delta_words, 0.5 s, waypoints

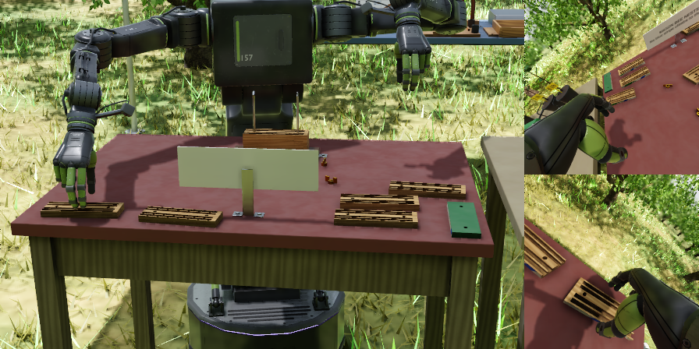R -395 573 1552, 1 100 -1, -10 0 -99, 69, tips 15 5 125, 24 89 126, 7 89 126, -10 40 66, -22 39 59. L 344 402 1860, -3 100 0, -9 -1 100, 69, tips 15 -4 125, 24 -89 125, 6 -89 125, -10 -40 66, -21 -39 59. Base. Camera 616, -1 32 95, 100 2 0

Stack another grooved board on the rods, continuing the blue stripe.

R left 1 down 28 away 1 open 1t500499500i500500500m500501500r500500500l500500500 L right 0 open 1t500500500i500500500m500499500r500500500l500500500 B500500500
